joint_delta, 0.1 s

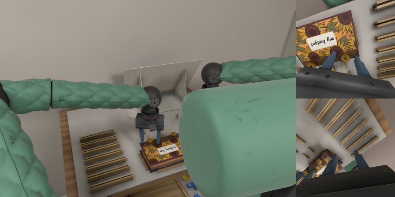R joints 126 64 -122 129 102 -82 89, 588 -309 140, 0 0 -100, -49 -87 0, 50. L joints 106 23 -106 115 99 -75 -120, 622 -65 73, 0 0 -100, 48 88 0, 56. Torso joints 528. Base. Camera -32 198 702, 80 -31 -52, -37 -93 -1

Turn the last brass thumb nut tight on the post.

L500500500500500500499507 B500500500
